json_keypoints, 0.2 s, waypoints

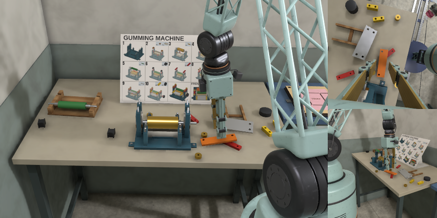R 131 -501 890, -13 -1 -99, -10 99 0, 51. Base. Camera 319 509 1627, 1 -84 -55, -100 -2 1
{"arm": {"points": [147.0, -499.3, 1008.9, 134.6, -535.8, 889.9, 127.3, -465.6, 890.0]}, "base": [0.0, 0.0, 0.000]}

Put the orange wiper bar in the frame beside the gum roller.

{"arm": {"points": [145.2, -493.4, 990.7, 134.9, -535.6, 873.4, 126.9, -465.7, 870.1]}, "base": [-0.2, 0.0, 0.000]}
